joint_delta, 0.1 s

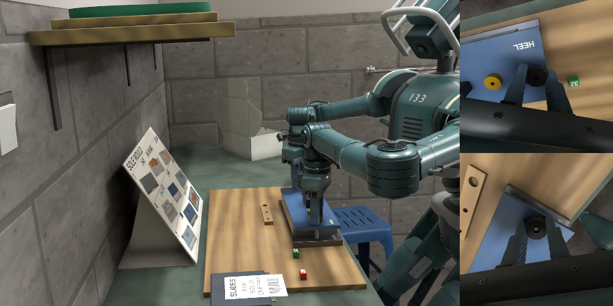R joints 70 43 -72 121 -100 101 121, 375 -147 89, 0 0 -100, -73 -69 0, 26. L joints 85 37 -89 118 -94 90 -126, 377 109 89, 0 0 -100, 44 90 0, 26. Torso joints 343. Base. Camera 600 1147 547, -1 -97 -26, -100 3 -5

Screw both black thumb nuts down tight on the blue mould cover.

R498500502500499501765496 L504500496500501497236496 T499 B500500500
